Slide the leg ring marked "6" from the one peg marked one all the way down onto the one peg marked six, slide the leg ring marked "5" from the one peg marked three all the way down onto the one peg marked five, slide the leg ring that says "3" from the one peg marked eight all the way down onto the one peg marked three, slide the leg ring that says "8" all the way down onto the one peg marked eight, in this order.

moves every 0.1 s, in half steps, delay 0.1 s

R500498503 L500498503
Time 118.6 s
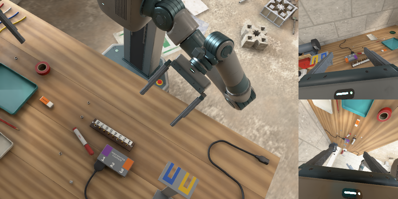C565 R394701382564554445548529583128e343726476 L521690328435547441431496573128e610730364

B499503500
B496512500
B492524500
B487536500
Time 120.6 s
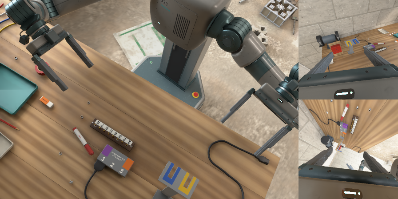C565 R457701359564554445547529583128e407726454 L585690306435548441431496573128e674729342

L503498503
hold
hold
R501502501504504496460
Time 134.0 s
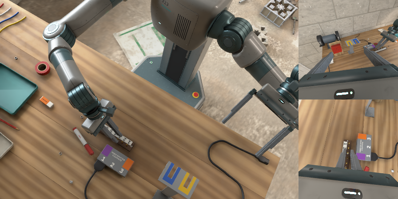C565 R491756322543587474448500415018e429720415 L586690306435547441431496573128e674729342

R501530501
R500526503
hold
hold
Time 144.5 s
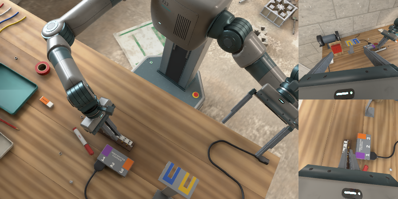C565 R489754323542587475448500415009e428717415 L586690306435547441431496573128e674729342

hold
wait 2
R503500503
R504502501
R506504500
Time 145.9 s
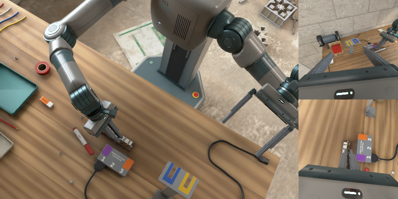C565 R491757322542587475448500415009e430719414 L586690306435547441431496573128e674729342

hold
hold
R500498503
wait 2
R500500503
R499504504
R497510503
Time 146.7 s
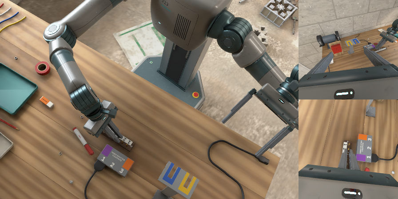C565 R491757322542587475448500415009e429719414 L586690306435547441431496573128e674729342

R497512503
R497512503
R500512503
R500512503
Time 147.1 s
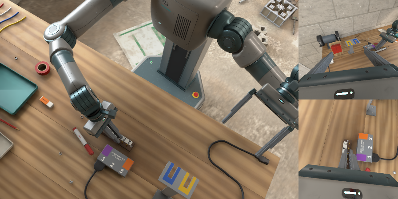C565 R491759322542587475448500415009e429720415 L586690306435547441431496573128e674729342

R500512503
R500510503
hold
hold
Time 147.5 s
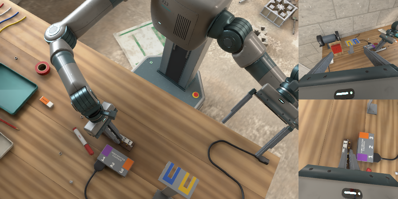C565 R491761322542587475448500415009e429721415 L586690306435547441431496573128e674729342

hold
hold
R500498503500500500510
R500498503500500500509
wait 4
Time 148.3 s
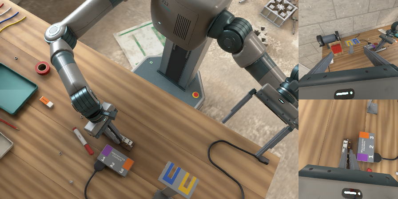C565 R491761322542587475448500415009e429722415 L586690306435547441431496573128e674729342

hold
hold
R500492503
R500484503
R500466503
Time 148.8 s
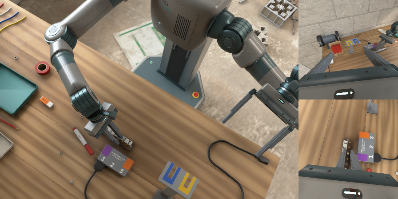C565 R491761322542587475448500415018e429722415 L586690306435547441431496573128e674729342

R500446503
R496436507
R490440515
R477456531499500499518
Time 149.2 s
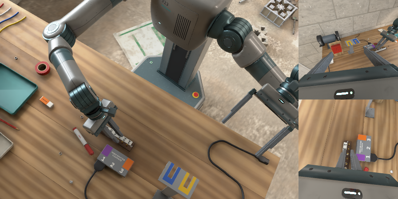C565 R491753322542587475448500415018e429718414 L586690306435547441431496573128e674729342

R461474549
R441490571
R425496592499500499500
R414498609
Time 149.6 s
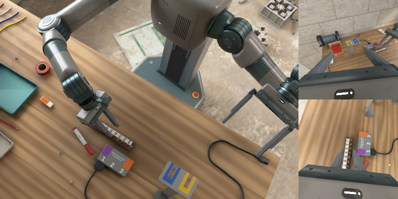C565 R482749332542587474448500415036e421716424 L586690306435547441431496573128e674729342

R406500619500500497500
R405508620500500497500
R405518618500500497500
R414532606
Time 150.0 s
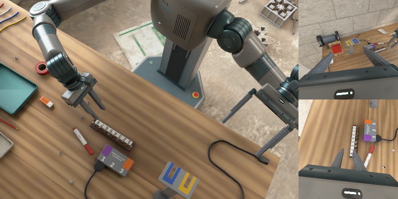C565 R467750350543586473447499415036e409719444 L586690306435547441431496573128e674730342

R427542591500500497500
R447544569
R465538548
R481524527
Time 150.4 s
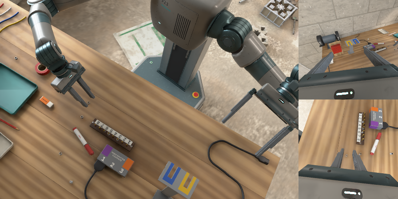C565 R457757362544585472447500415036e405723459 L586690306435547441431496573128e674730342

R491512514
hold
hold
hold
R503498500501500501494
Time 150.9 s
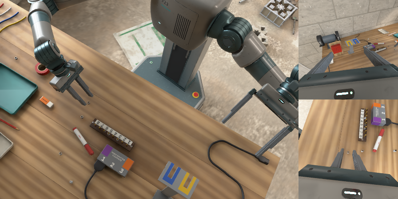C565 R456759364544586473447500415036e404724461 L586690306435547441431496573128e674730342

R504498499501500504500
R507502496
R509506497501500504500
R506516497
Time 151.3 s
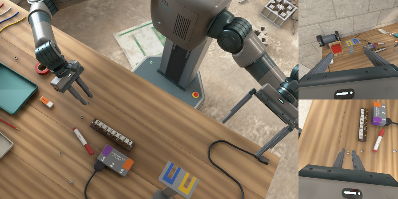C565 R457759363543587473447500415030e405724459 L586690306435547441431496573128e674730342

R503524500
R500526503
R500524503
hold
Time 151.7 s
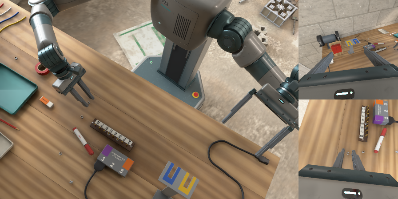C565 R457763363542587474447500415030e405726459 L586690306435547441431496573128e674730342

hold
hold
hold
R500500503500500500470
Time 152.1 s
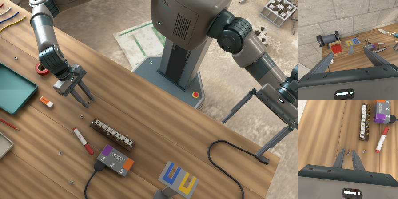C565 R457764363542587474447500415030e405726459 L586690306435547441431496573128e674730342

hold
hold
hold
R500496503
R500488503
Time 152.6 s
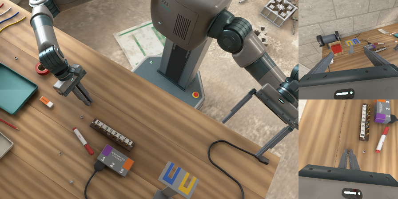C565 R457765363542587474447500415009e405726459 L586690306435547441431496573128e674730342

R500476503
R499454501
R501434499
R506426486
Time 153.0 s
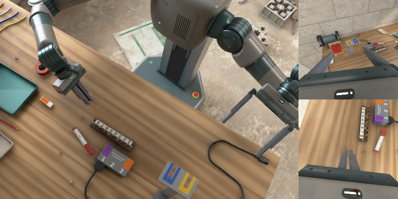C565 R457760363542587474447500415009e405725459 L586690306435547441431496573128e674730342

R512432469
R521452441
R528472417
R534488400
